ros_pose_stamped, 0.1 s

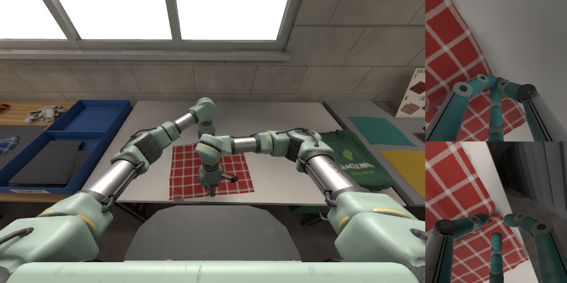R 352 5 886, -12 -1 -99, -59 80 6, 29, tips 0 -24 147, 18 11 147, -18 12 147. L 639 34 888, 23 3 -97, 97 10 23, 0, tips 0 4 147, 8 -3 147, -7 -4 147. Base. Head 0 49. Camera 105 0 1466, 66 0 -75, 0 -100 0
right_pose: {position: {x: 0.3523, y: 0.0049, z: 0.8864}, orientation: {x: 0.312, y: -0.948, z: -0.013, w: 0.057}}
right_gripper: {position: 0.0285}
right_thumb: {thumb_x: 0.0000, thumb_y: -0.0237, thumb_z: 0.1471}
right_index: {index_x: 0.0180, index_y: 0.0115, index_z: 0.1470}
right_middle: {middle_x: -0.0183, middle_y: 0.0117, middle_z: 0.1470}
left_pose: {position: {x: 0.6393, y: 0.0337, z: 0.8881}, orientation: {x: 0.666, y: 0.737, z: 0.088, w: 0.079}}
left_gripper: {position: 0.0000}
left_thumb: {thumb_x: 0.0000, thumb_y: 0.0035, thumb_z: 0.1472}
left_index: {index_x: 0.0081, index_y: -0.0028, index_z: 0.1474}
left_middle: {middle_x: -0.0069, middle_y: -0.0042, middle_z: 0.1472}
base: {forward: 0.0000, left: 0.0000, turn_left: 0.000}
head: {pan: 0.000, tilt: 0.850}

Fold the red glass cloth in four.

right_pose: {position: {x: 0.3581, y: 0.0078, z: 0.8802}, orientation: {x: 0.312, y: -0.948, z: -0.013, w: 0.068}}
right_gripper: {position: 0.0463}
right_thumb: {thumb_x: 0.0000, thumb_y: -0.0318, thumb_z: 0.1457}
right_index: {index_x: 0.0271, index_y: 0.0171, index_z: 0.1470}
right_middle: {middle_x: -0.0264, middle_y: 0.0165, middle_z: 0.1471}
left_pose: {position: {x: 0.6394, y: 0.0337, z: 0.8880}, orientation: {x: 0.666, y: 0.736, z: 0.088, w: 0.079}}
left_gripper: {position: 0.0150}
left_thumb: {thumb_x: 0.0000, thumb_y: -0.0137, thumb_z: 0.1366}
left_index: {index_x: -0.0132, index_y: 0.0075, index_z: 0.1330}
left_middle: {middle_x: 0.0145, middle_y: 0.0082, middle_z: 0.1322}
base: {forward: 0.0000, left: 0.0001, turn_left: 0.000}
